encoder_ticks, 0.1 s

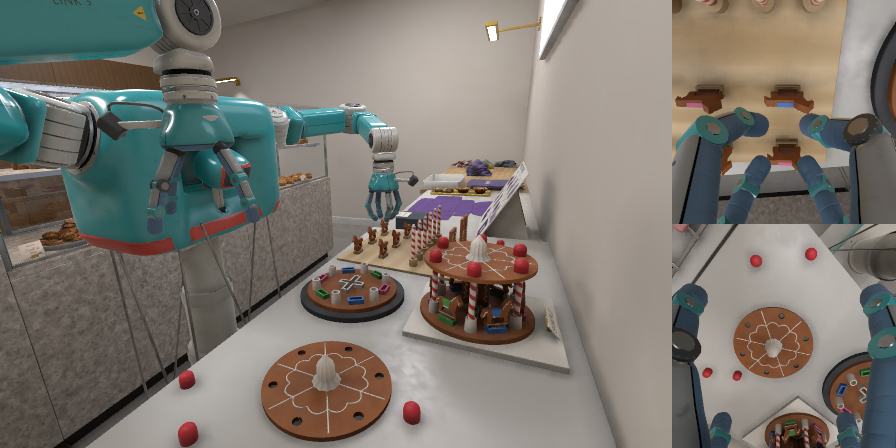R joints 77 71 -51 129 106 -101 -13, 334 -246 1136, 0 0 -100, 0 100 0, 126, tips 0 -73 123, 72 0 123, 0 72 123, -72 0 123. L joints 62 84 -70 124 -93 76 5, 360 349 983, -1 -1 -100, 64 -76 0, 34, tips 0 24 123, 24 0 123, 0 -23 123, -23 0 123. Torso joints 516. Base. Camera 671 -537 1224, -45 85 -27, 89 45 -5
2923,2855,1473,3518,3259,904,1903,126,0,-73,123,72,0,123,0,72,123,-72,0,123,2748,3003,1253,3463,995,2917,2100,34,0,24,123,24,0,123,0,-23,123,-23,0,123,516,0,0,2048

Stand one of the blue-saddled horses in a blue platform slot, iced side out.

2923,2855,1473,3518,3259,905,1902,126,0,-73,123,72,0,123,0,72,123,-72,0,123,2713,2969,1233,3447,942,2890,2115,35,0,24,123,24,0,123,0,-24,123,-24,0,123,516,0,0,2048
